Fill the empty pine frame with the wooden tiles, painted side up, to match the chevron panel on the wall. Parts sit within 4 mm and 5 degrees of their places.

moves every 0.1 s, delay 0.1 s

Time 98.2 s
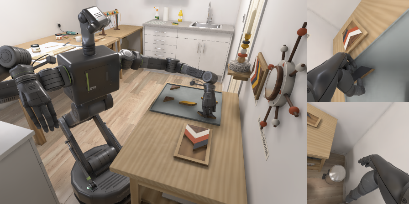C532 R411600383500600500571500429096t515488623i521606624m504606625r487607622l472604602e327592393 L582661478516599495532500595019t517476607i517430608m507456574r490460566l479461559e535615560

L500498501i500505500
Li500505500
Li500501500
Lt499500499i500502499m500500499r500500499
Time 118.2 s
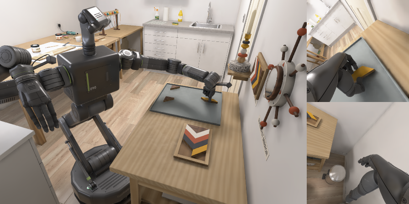C532 R411600383500600500571500429096t515488623i521606624m504606625r487607622l472604602e327593393 L599661521500600500468500405014t517474606i518435608m507456574r490460566l479461559e537614555

L499495500i500502499m500500497
L499491500t500496498i501506498m500500497r500500497l500500498
L499486499m500500497r500500497l500499498
L498481496t500496498m500500497l501499498
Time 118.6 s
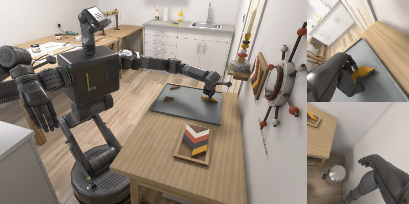C532 R411600383500600500571500429096t515488623i521606624m504606625r487607622l472604602e327593393 L599658521500600500468500405013t517473607i517435608m507456570r491460562l479460555e537613555

L492480487500503500500m500500497r500500497l501499498e502490497
L486483476500505500500e504483494
L478488463500508499500m500500497r499499497l500500498e505481489
L473493452500510499500e505485482
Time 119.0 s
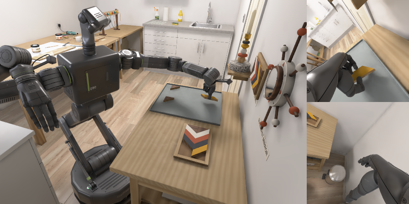C532 R411600384500600500571500429096t515488623i521606624m504606625r487607622l472604602e327592393 L594652512500600500462500408013t517473607i517435608m507456566r490459559l479459553e539608552

L469497445500512500500m500500497l500500498e505488475
L468499443500512500500e505490469
L467499443500512500500m500499498r500499499l500499499e503493467
L468499444499512500500e502493464
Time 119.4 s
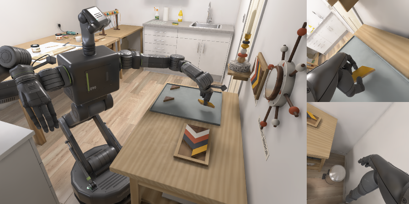C532 R411600383500600500571500429096t515488623i521606624m504606625r487607622l472604602e327592393 L583651489501600500447501415013t517473607i517435608m507456563r490459557l479459551e541604541

L467499443499512500500e500486461
L467499443499512500500r500499499e498477457
L467498442500512500500e495471454
L468498444500512500500e491470452
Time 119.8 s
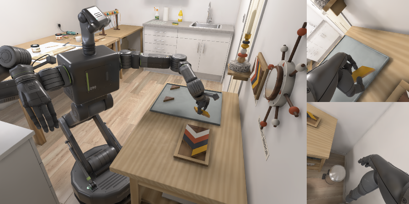C532 R411600383500600500571500429096t515488623i521606624m504606625r487607622l472604602e326592394 L571651466501600499434500425014t517473607i517435608m507455563r490458556l478458551e541596524

L469498445499512500500e488479452
L468497444499512500500e485490453
L468500445499512500500e483499453
L467500444499512500500
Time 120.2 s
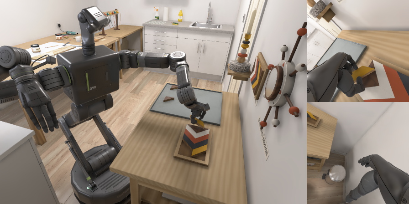C532 R410600383500600500571500429096t515488623i521606624m504606625r487607622l472604602e326592394 L559651443501600499423500437014t517473607i517435608m507455563r490458556l478458551e536591505

L468500444499512500500
L468501445499512500500
L471503450499511500500
L474504456499510500500
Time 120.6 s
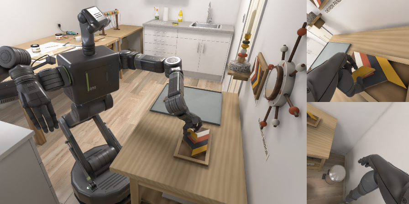C532 R410600383500600500571500429096t515488623i521606624m504606625r487607622l472604602e327592393 L548652420501600498413500450014t517473607i517435608m507455563r490458556l478458551e527593487

L482505469499507499500e478503474
L489505481499505499500
L496504493
L499503499
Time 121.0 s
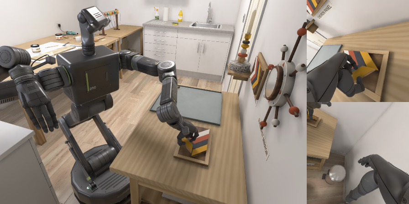C532 R410600383500600500571500429096t515488623i521606624m504606625r487607622l472604602e327592393 L542654410502600498410501457014t517473607i517435608m507455563r490458556l478458551e520594479

hold
hold
hold
L500503502499500501500
L500506502499501501500
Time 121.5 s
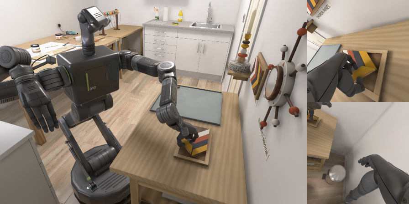C532 R410600383500600500571500429096t515488623i521606624m504606625r487607622l472604602e327592393 L543655410502600497410500457014t517473607i517435608m507455563r490458556l478458551e521595479

L502507501
L503504500
L503502500
L502501501
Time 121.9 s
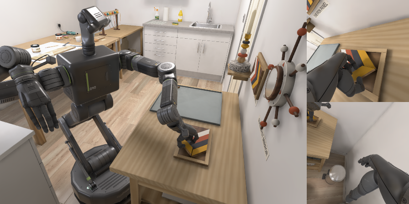C532 R411600383500600500571500429096t515488623i521606624m504606625r487607622l472604602e327592393 L543658410501600497410499457014t517473607i517435608m507455563r490458556l478458551e521596479

L501502501
L500502501
L500502501t499496498
hold
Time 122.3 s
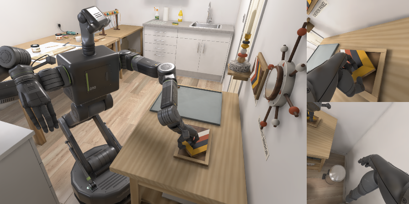C532 R410600383500600500571500429096t515488623i521606624m504606625r487607622l472604602e327592393 L544659410501600497410499457014t517473607i517435608m507455563r490458556l478458551e521597479

hold
hold
L500500502t499497498i501505498
Lt500499499i500502499
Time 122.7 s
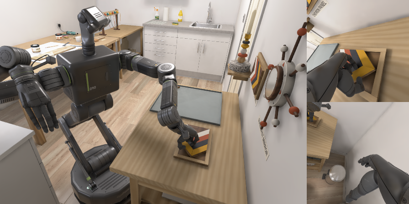C532 R410600383500600500571500429096t515488623i521606624m504606625r487607622l472604602e327592393 L544659410501600497410499457013t517473607i518435608m507455563r490458556l478458551e521597479

Lt500501500i500499500
L500498501t500502500
L500495501t500503500i500498500
L500490501t499506501i499494500m500501504r500502502l500501501
